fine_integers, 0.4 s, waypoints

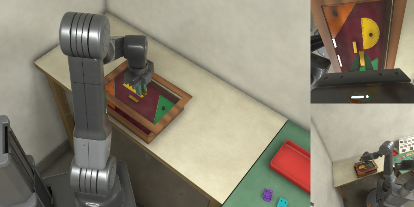R 282 339 91, 4 -1 -100, 82 57 3, 13. Base. Camera 109 -518 1148, 16 59 -79, 97 -25 0
28195,33907,9130,14320,27488,249,1347,0,0,0

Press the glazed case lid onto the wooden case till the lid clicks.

26776,34452,8951,14159,27474,265,17,-20,6,-1
